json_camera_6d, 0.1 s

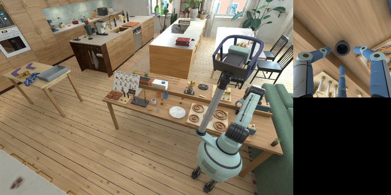R 1079 123 1509, 5 74 67, -100 1 6, 66, tips 0 -41 146, 36 21 146, -36 20 146. Base. Camera 1236, -5 -75 -66
{"arm": {"position": [1.079, 0.123, 1.509], "rotation": [-0.041, 0.669, -0.742, -0.998, 0.010, 0.064], "gripper": 0.066, "thumb": [0.000, -0.041, 0.146], "index": [0.036, 0.021, 0.146], "middle": [-0.036, 0.020, 0.146]}, "base": [0.000, 0.000, 0.000]}

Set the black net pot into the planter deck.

{"arm": {"position": [1.080, 0.131, 1.514], "rotation": [-0.041, 0.669, -0.742, -0.998, 0.010, 0.064], "gripper": 0.066, "thumb": [0.000, -0.041, 0.146], "index": [0.036, 0.021, 0.146], "middle": [-0.036, 0.020, 0.146]}, "base": [0.000, 0.000, 0.000]}
